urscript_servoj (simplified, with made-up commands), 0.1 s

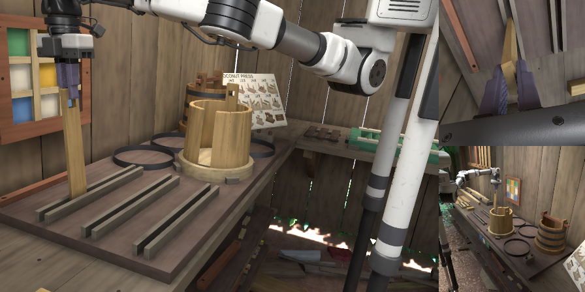R joints -54 104 92 61 77 99 87, 816 257 287, -8 0 -100, -99 6 8, 12. Torso joints 690. Base. Camera 277 889 430, 28 -92 -29, -94 -32 10
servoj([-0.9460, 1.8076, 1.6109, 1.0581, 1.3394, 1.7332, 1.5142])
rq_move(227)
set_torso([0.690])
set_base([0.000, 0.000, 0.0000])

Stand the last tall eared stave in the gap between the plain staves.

servoj([-0.9458, 1.8630, 1.5758, 1.0618, 1.3091, 1.7893, 1.5502])
rq_move(255)
set_base([0.000, 0.000, -0.0002])
